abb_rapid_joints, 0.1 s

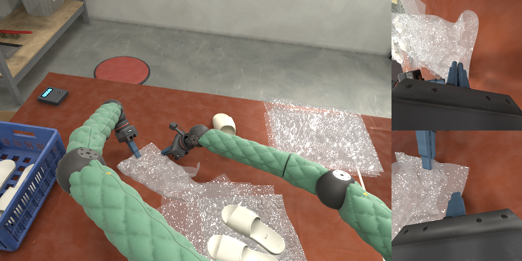R joints 72 -21 -92 45 92 -40 -25, 785 572 16, 8 68 -73, 99 -12 0, 0. L joints 89 58 -121 54 139 -99 129, 743 676 28, -44 -56 -70, 43 56 -71, 2. Torso joints 486. Camera -11 397 1004, 69 4 -72, 13 -99 7
T_ROB_R: MoveAbsJ [71.8,-20.8,-91.7,44.9,91.6,-39.9,-25.2], vmax, fine, tool0;
T_ROB_R: g_MoveTo 0.0;
T_ROB_L: MoveAbsJ [89.2,58.2,-121.3,54.2,139.0,-98.7,128.9], vmax, fine, tool0;
T_ROB_L: g_MoveTo 1.8;
Set_torso [486.3];

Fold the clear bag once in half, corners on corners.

T_ROB_R: MoveAbsJ [71.7,-21.0,-91.9,44.5,91.6,-40.1,-25.4], vmax, fine, tool0;
T_ROB_R: g_MoveTo 0.3;
T_ROB_L: MoveAbsJ [89.1,58.2,-121.3,55.0,136.7,-96.7,127.3], vmax, fine, tool0;
T_ROB_L: g_MoveTo 0.0;
